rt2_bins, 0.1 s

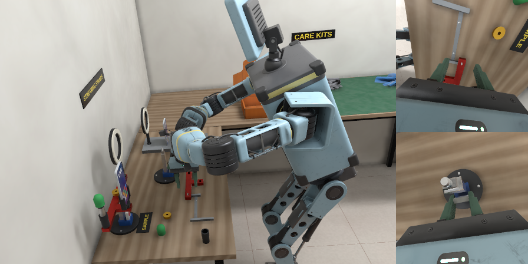R 555 -22 866, 44 0 -90, 1 -100 0, 29. L 466 176 895, -1 0 -100, 100 1 -1, 58. Base. Camera 342 1261 1703, 5 -88 -47, -100 -1 -9

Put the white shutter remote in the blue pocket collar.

0 128 128 128 128 128 128 253 128 128 128 128 128 128 120 128 128 128
